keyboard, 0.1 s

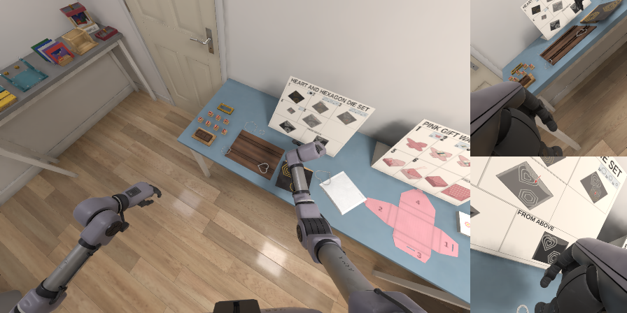R 407 780 371, 8 99 6, 83 -10 55, 9, tips 15 30 124, 22 64 125, 5 44 74, -11 40 66, -27 38 60. L -349 694 113, 0 100 0, -60 0 -80, 9, tips 15 -29 124, 22 -63 126, 5 -43 74, -11 -40 66, -27 -37 59. Base. Head -3 66. Camera 831, 0 91 41, 100 0 0

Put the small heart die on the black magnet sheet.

R> z29 thumb 0 -13 0 index 2 12 0
